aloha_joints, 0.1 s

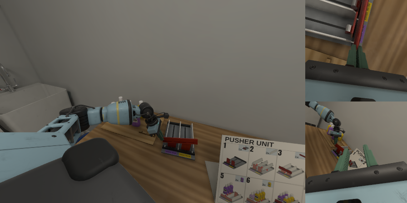R joints 17 50 6 138 -71 41 -79, 376 -177 1177, 42 91 1, 65 -30 70, 36. L joints 66 63 -62 99 -94 62 -32, 495 316 908, 22 -38 -90, -87 -49 0, 3. Torso joints 486. Base. Head 41 31. Camera 122 59 1432, 64 56 -52, 66 -75 0
[1.159, 1.093, -1.087, 1.721, -1.643, 1.089, -0.563, 0.03, 0.291, 0.880, 0.104, 2.403, -1.245, 0.716, -1.385, 0.33, 0.486, 0.000, 0.000, 0.000, 0.722, 0.546]

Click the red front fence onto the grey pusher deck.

[1.120, 1.062, -1.106, 1.679, -1.673, 1.049, -0.609, 0.00, 0.289, 0.879, 0.106, 2.403, -1.243, 0.716, -1.386, 0.33, 0.486, 0.000, 0.000, 0.000, 0.721, 0.546]
